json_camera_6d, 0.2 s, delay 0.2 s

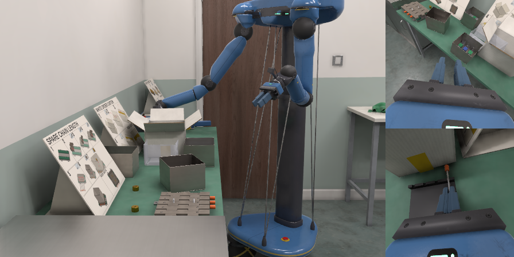R -199 37 2314, -3 78 -63, -100 1 6, 3. L 294 -113 1818, -69 65 -31, -53 -16 83, 25. Base. Camera 512, -1 -98 -19
{"right": {"position": [-0.199, 0.037, 2.314], "rotation": [-0.049, -0.628, -0.777, -0.998, 0.006, 0.058], "gripper": 0.003}, "left": {"position": [0.294, -0.113, 1.818], "rotation": [-0.496, -0.740, -0.454, -0.529, -0.156, 0.834], "gripper": 0.025}, "base": [0.000, 0.000, 0.000]}

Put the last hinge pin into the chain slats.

{"right": {"position": [-0.223, 0.014, 2.311], "rotation": [-0.048, -0.628, -0.777, -0.998, 0.005, 0.057], "gripper": 0.000}, "left": {"position": [0.294, -0.113, 1.818], "rotation": [-0.496, -0.740, -0.454, -0.529, -0.156, 0.834], "gripper": 0.025}, "base": [0.000, 0.000, 0.000]}
